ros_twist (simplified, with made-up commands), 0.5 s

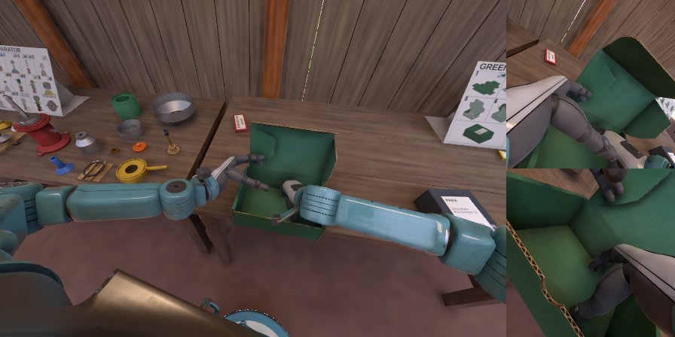R 467 26 797, 1 0 -100, 90 43 1, 81, tips 15 0 124, 21 93 125, 5 99 125. L 472 118 922, 36 -91 -21, -90 -40 17, 96, tips 15 12 123, 22 -105 124, 4 -105 126. Base. Head 20 50. Camera 148 26 1333, 61 22 -76, 34 -94 0

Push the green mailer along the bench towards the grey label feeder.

right_twist: {linear: {x: 0.000, y: 0.000, z: 0.000}, angular: {x: 0.00, y: 0.00, z: 0.00}}
right_gripper: {position: 0.066}
right_thumb: {thumb_x: 0.003, thumb_y: 0.001, thumb_z: 0.000}
right_index: {index_x: 0.000, index_y: 0.000, index_z: 0.000}
right_middle: {middle_x: -0.001, middle_y: -0.011, middle_z: 0.000}
left_twist: {linear: {x: -0.177, y: 0.022, z: -0.002}, angular: {x: 0.00, y: 0.00, z: -0.27}}
left_gripper: {position: 0.096}
left_thumb: {thumb_x: 0.000, thumb_y: 0.000, thumb_z: 0.000}
left_index: {index_x: 0.000, index_y: 0.006, index_z: 0.001}
left_middle: {middle_x: 0.000, middle_y: 0.000, middle_z: 0.000}
cmd_vel: {linear: {x: 0.000, y: 0.000}, angular: {z: 0.000}}
head: {pan: 0.00, tilt: 0.00}
